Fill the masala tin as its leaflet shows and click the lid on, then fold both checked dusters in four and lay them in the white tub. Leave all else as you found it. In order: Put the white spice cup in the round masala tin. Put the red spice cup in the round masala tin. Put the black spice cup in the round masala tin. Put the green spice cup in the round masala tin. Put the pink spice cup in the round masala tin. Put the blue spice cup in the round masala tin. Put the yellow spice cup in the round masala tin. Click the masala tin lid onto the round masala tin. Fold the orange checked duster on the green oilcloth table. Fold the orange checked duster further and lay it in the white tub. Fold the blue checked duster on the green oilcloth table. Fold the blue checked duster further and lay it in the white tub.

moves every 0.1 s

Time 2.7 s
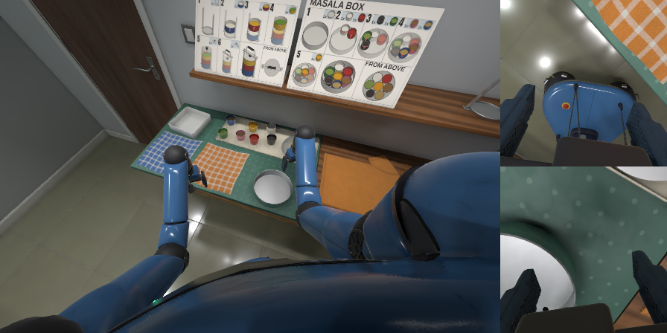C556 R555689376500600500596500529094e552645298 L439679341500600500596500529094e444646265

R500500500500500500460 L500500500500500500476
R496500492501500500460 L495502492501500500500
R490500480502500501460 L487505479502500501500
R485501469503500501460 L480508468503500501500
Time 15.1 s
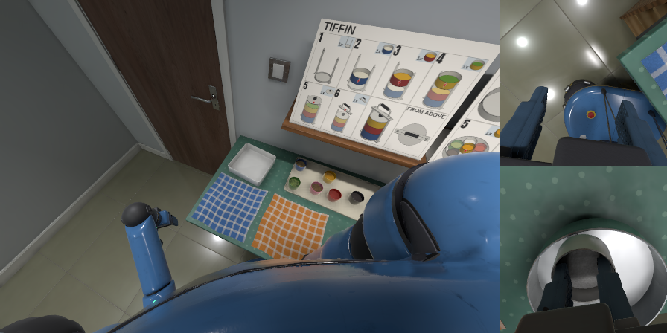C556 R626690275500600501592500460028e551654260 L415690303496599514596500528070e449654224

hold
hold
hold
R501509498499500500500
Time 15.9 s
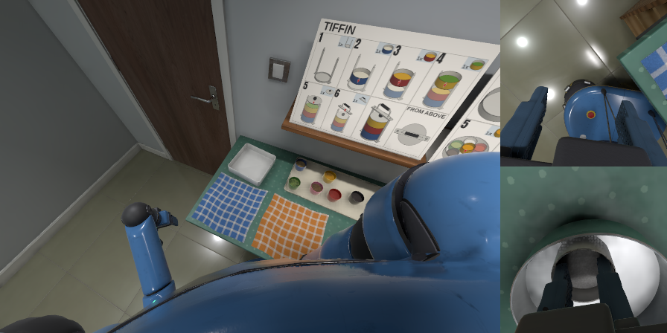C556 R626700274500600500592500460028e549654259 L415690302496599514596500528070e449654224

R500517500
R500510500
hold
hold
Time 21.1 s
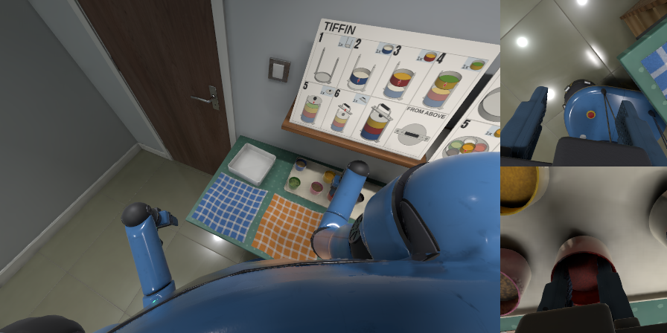C556 R606705345500600499592500460028e562651278 L415690302496599514596500528070e449654224

R501470496
R506467485
R510473471
R513485461500500500500
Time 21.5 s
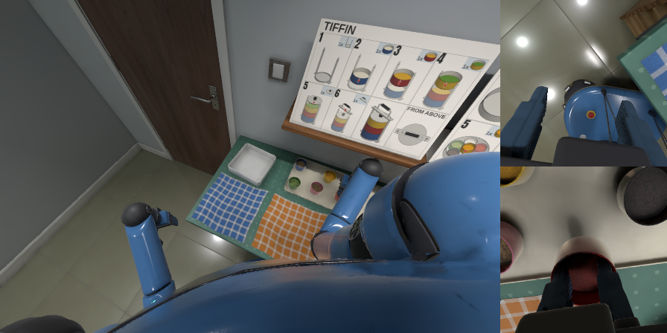C556 R609692336500600500592500460028e562652275 L415690302496599514596500528070e449654224

R515495455
R516499453
R516500454
R516500454
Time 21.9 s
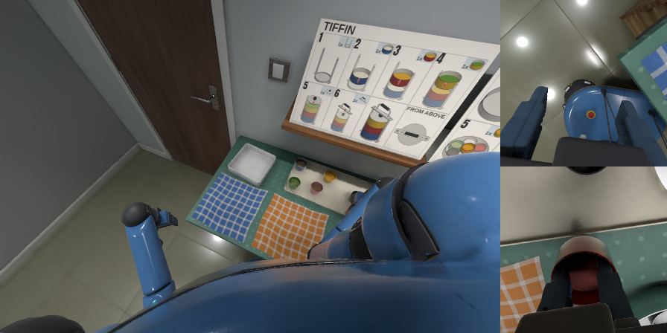C556 R616691316500600500592500460028e558653267 L415690303496599514596500528070e449654224

R516500453
R516500453
R517500454
R517500453
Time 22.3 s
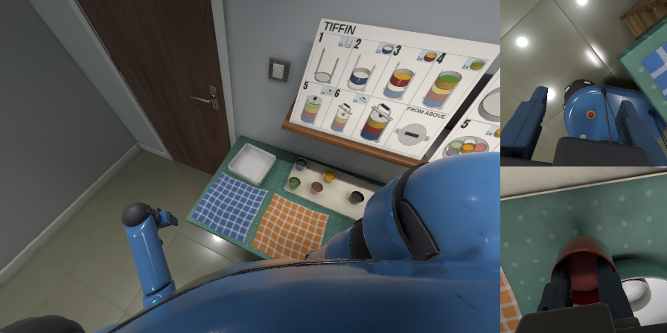C556 R624691295500600500592501460028e555654262 L415690303496599514596500528070e449654224

R517500453
R516500454
R516500454
R516500454
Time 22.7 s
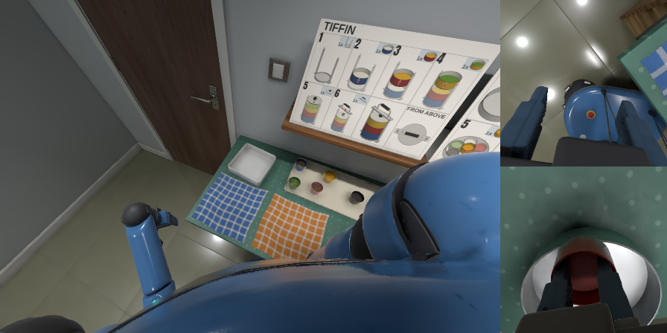C556 R631691275500600500592501460028e555654261 L415690302496599514596500528070e449654224

R516500457
R513500466
R509500475
R505499487
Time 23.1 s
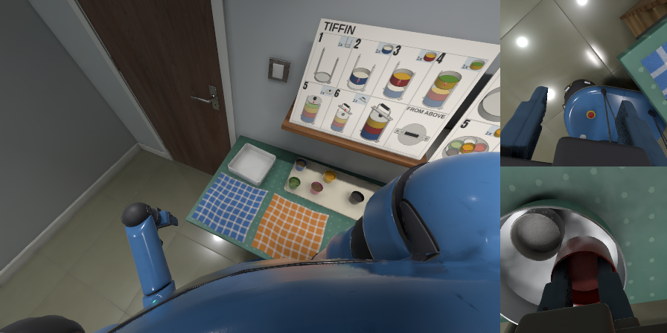C556 R635691261500600500592500460028e558653260 L415690303496599514596500528070e449654224

R502499496
hold
hold
R502509500
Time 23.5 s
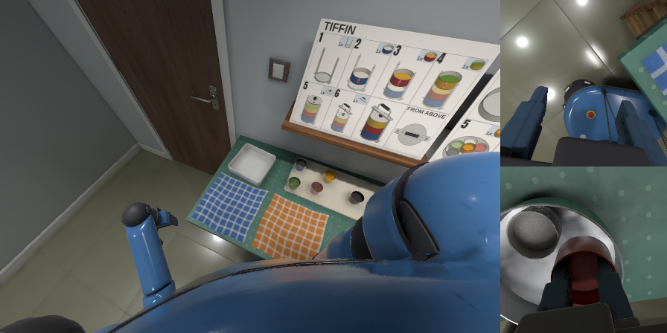C556 R636691261500600500592500460028e559653260 L415690302496599514596500528070e449654224

R503519500
R502522500
R501521500
R500520500
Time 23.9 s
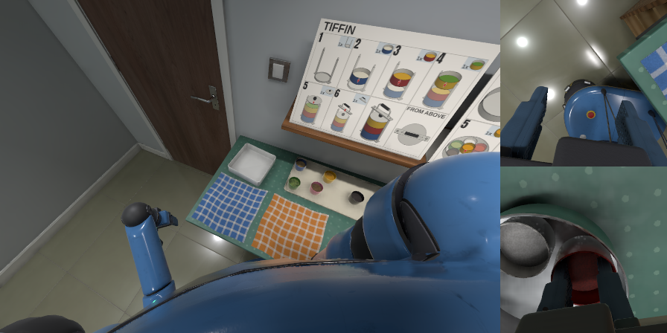C556 R637701261500600500592500460028e558653260 L415690302496599514596500528070e449654224

R500518500
R500511500
hold
hold
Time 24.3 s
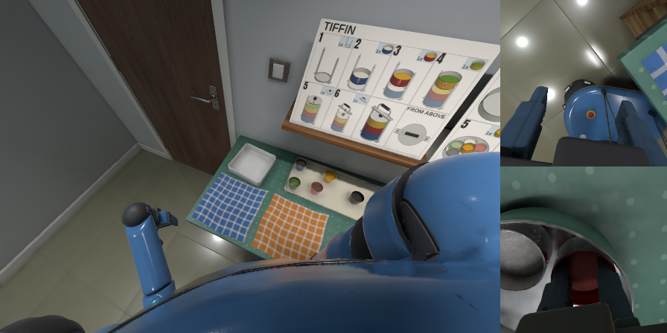C556 R637705261500600500592500460028e557654260 L415690303496599514596500528070e449654224

R499500500500500500490
R499500500500500500490
R500500500500500500490
R500500500500500500494
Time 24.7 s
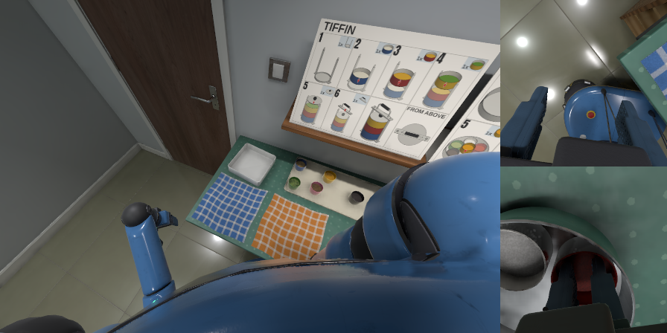C556 R637705261500600500592500460018e557654260 L415690302496599514596500528070e449654224

hold
hold
hold
hold
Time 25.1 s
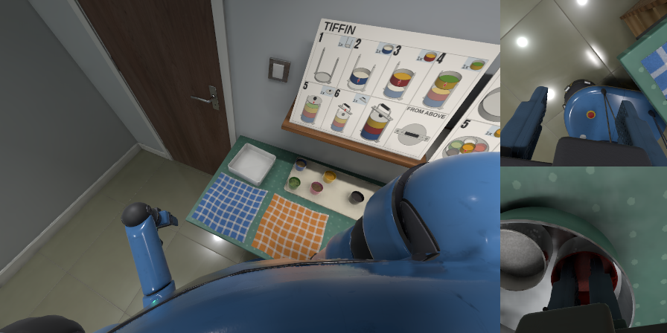C556 R637705261500600500592500460015e557654260 L415690302496599514596500528070e449654224

hold
hold
R500484501
R500470505
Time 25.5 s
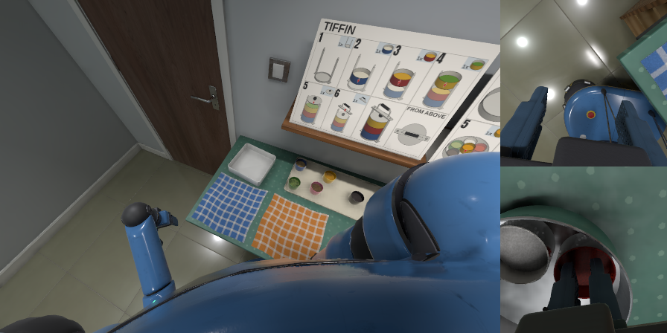C556 R636701262500600500592500460015e557654260 L415690302496599514596500528070e449654224

R499474521
R498486538
R498494547
R497499550
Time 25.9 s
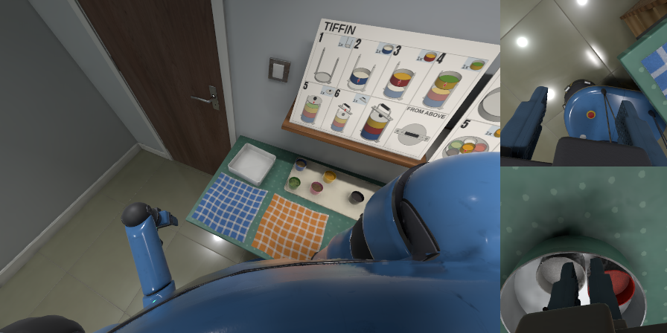C556 R636695278500600499592499460015e559653261 L415690303496599514596500528070e449654224

R497501550
R497501550
R497501550
R497501550
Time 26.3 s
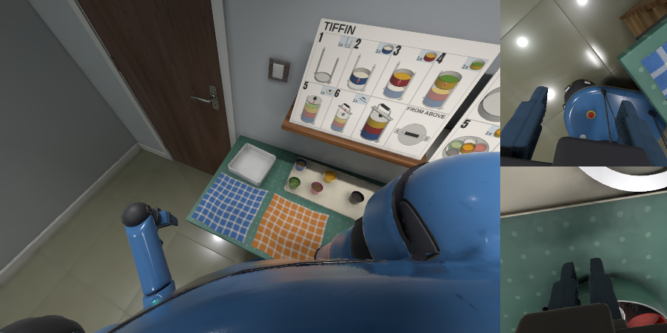C556 R634695297500600499592500460015e563653266 L415690303496599514596500528070e449654224

R497501551
R497501551
R497501551
R497501550
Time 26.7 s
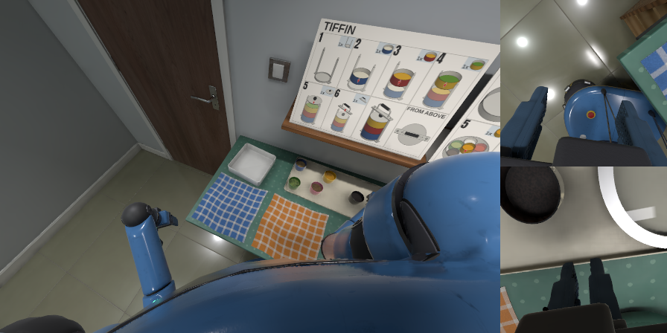C556 R632696323500600499592500460015e569651274 L415690302496599514596500528070e449654224

R497500549
R498500546
R498500537
R498500527
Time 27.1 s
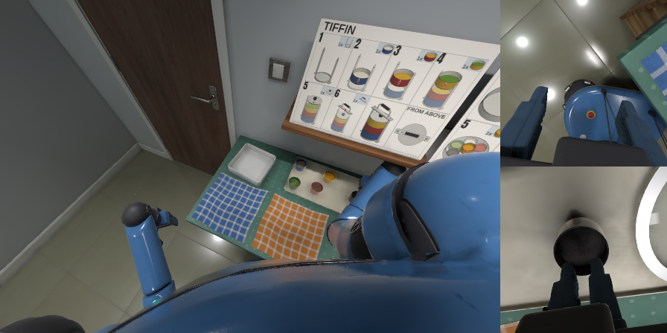C556 R631696341500600499591500460015e575647284 L415690302496599514596500528070e449654224

R499500514
hold
hold
hold
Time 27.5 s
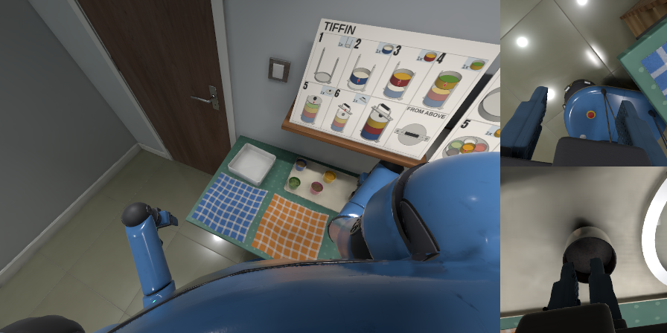C556 R631696343500600499592500460015e576646286 L415690303496599514596500528070e449654224

hold
R502509497
R504518495501500499500
R503520496
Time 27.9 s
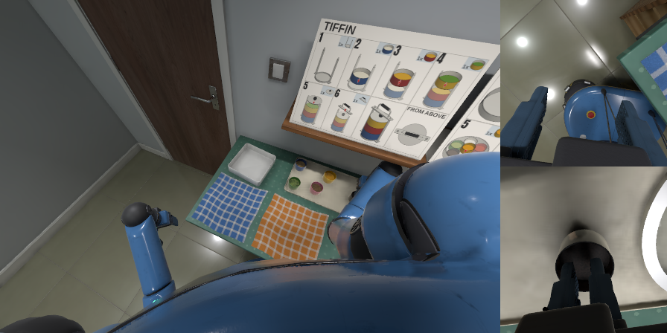C556 R632701341500600500591500460015e576646285 L415690302496599514596500528070e449654224

R501517499500500500515
R500510500
R500503500
hold
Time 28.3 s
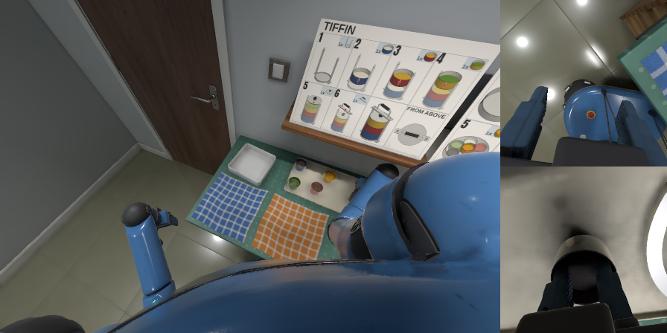C556 R632705341500600500591500460028e576646285 L415690302496599514596500528070e449654224

hold
hold
hold
R499483499
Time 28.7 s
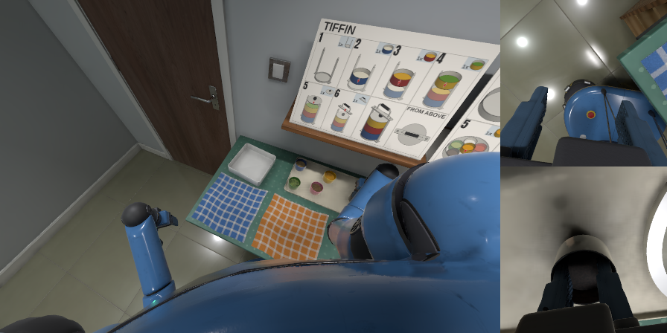C556 R632704341500600500591500460028e575646285 L415690302496599514596500528070e449654224

R498467495
R494467480
R488476464
R484487453
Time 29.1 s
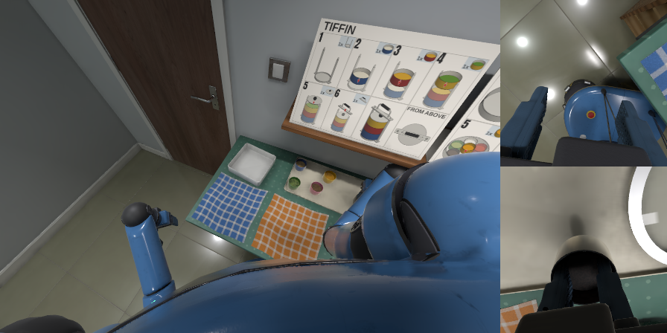C556 R629692330501600500592500460028e571649279 L415690302496599514596500528070e449654224

R483496449
R483500448
R483500448
R483501448
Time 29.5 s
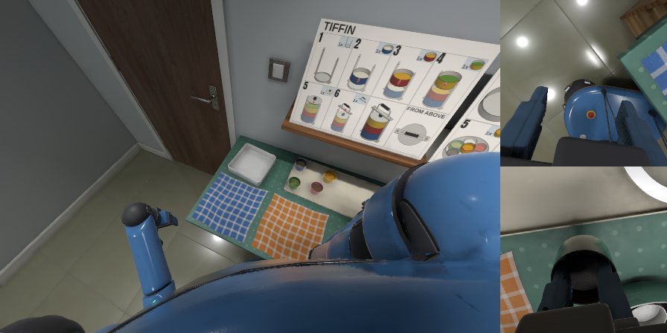C556 R621691308501600501592500460028e559653266 L415690302496599514596500528070e449654224

R482501448
R482500447
R483500447
R483500449
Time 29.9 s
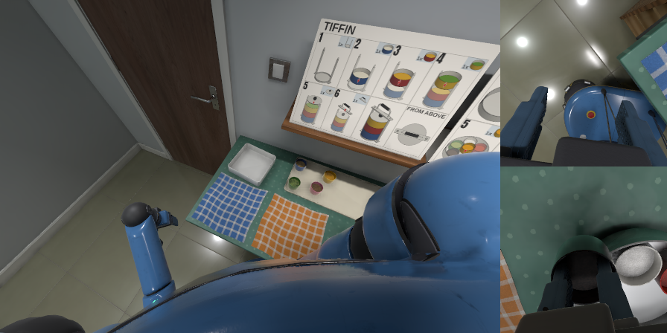C556 R614691285500600501592500460028e544653257 L415690303496599514596500528070e449654224

R488500464
R495501484
R499501497
hold
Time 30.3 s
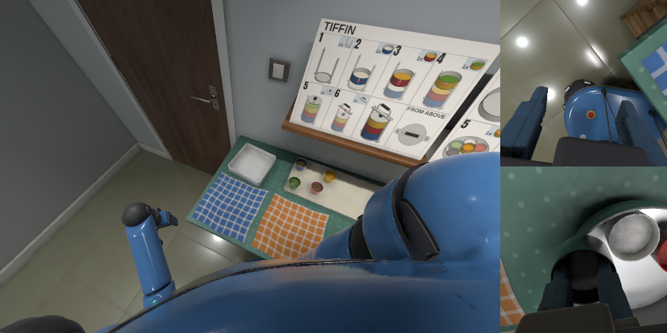C556 R612691278500600500592500460028e537653256 L415690302496599514596500528070e449654224

R500500500
hold
hold
B500501499
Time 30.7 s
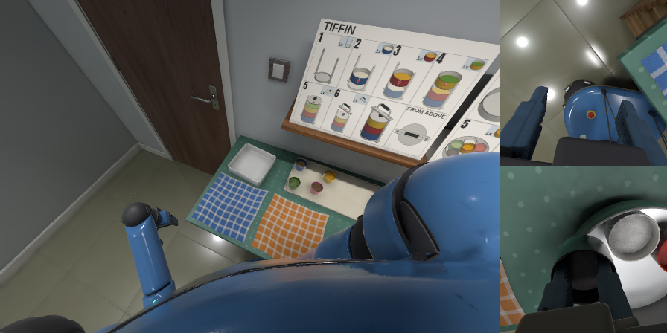C556 R612692278500600500591500460028e537653256 L415690303496599514596500528070e449654224

B501502497
B502503496
B503504494
B504505493
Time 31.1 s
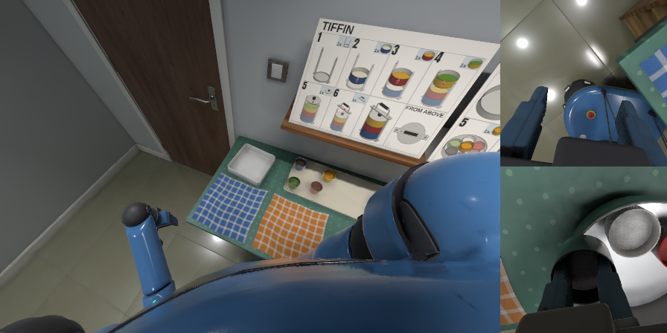C556 R612692278500600500591500460028e537653256 L415690303496599514596500528070e449654224

B504507491
B504508490
B505508489
B506508489
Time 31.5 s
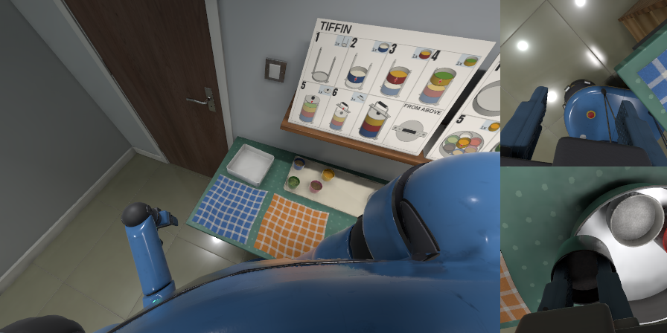C556 R612692278500600500591500460028e538653256 L415690303496599514596500528070e450654224

B506508489
B505508489
B505508488
B505508489
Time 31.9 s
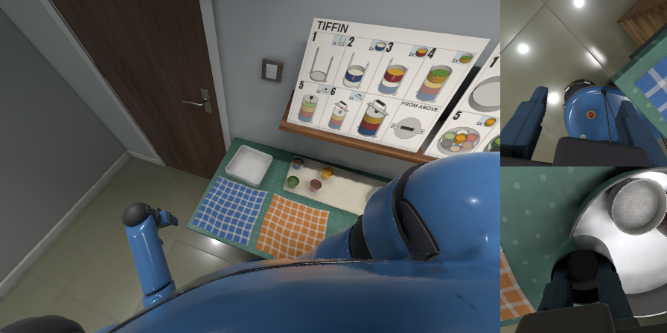C556 R612692278500600500591500460028e538653256 L415690302496599514596500528070e449654224

B505507490
B504507491
B503506493
B503504494
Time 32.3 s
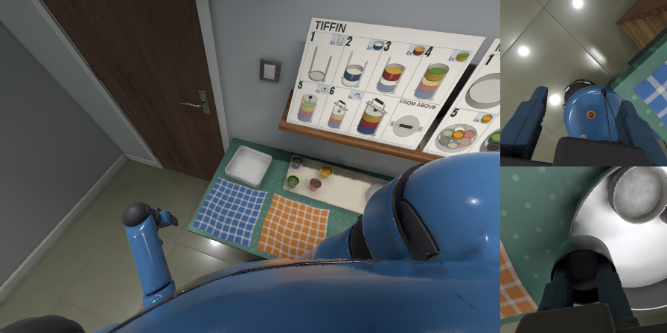C556 R612691278500600500591500460028e538653256 L415690302496599514596500528070e449654224

B502503495
hold
hold
B501501499
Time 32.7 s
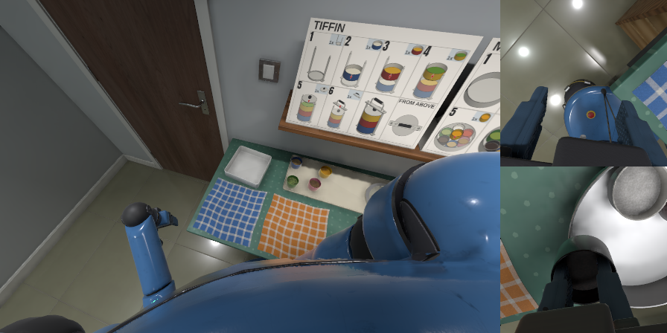C556 R612692278500600500591500460028e537653256 L415690303496599514596500528070e449654224

B502502497
B502503495
B503505494
B504506492
